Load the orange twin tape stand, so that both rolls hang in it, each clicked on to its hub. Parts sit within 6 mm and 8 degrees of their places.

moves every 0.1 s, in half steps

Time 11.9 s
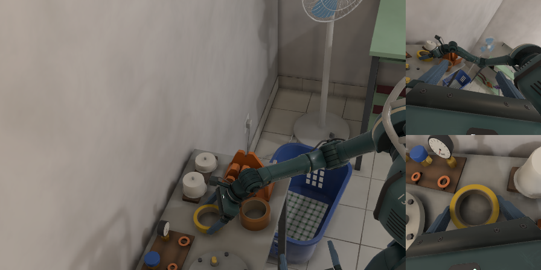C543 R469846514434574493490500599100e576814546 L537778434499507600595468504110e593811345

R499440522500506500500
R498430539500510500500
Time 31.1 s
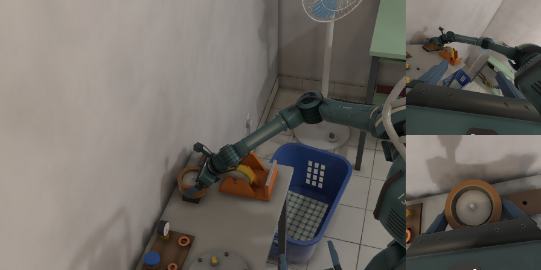C543 R456839550436574521531500595102e559776562 L537778434499507600594467504110e593811345

R502534501
R503530499
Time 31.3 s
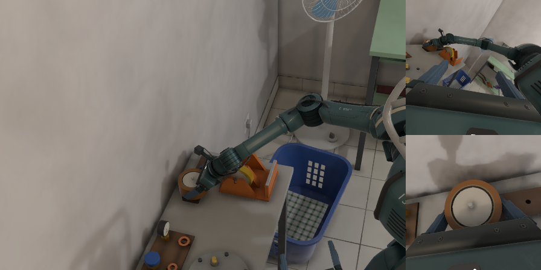C543 R456841551435573521531500595102e559778562 L537778434499507600595468504110e593810345

R503542499
R503548499
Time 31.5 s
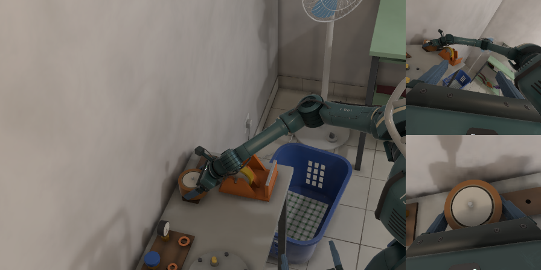C543 R456842551435572522532499595102e559778561 L538778434499507600595468504110e593810345

R503550499
hold
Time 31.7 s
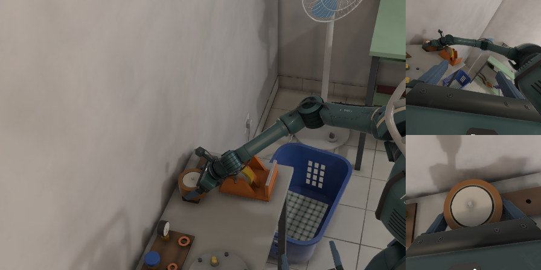C543 R456842551434572523532499595101e559779561 L538778434499507600595468504110e594810345

hold
hold
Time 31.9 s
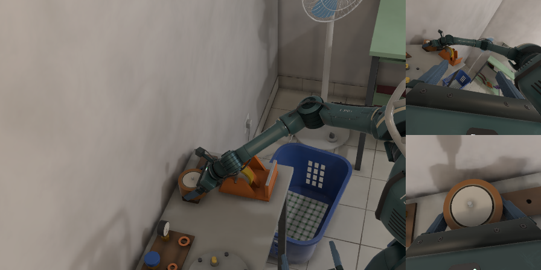C543 R456842551434571523532499595102e559779561 L538778434499507600595468504110e594811345

R505526498
R505508498
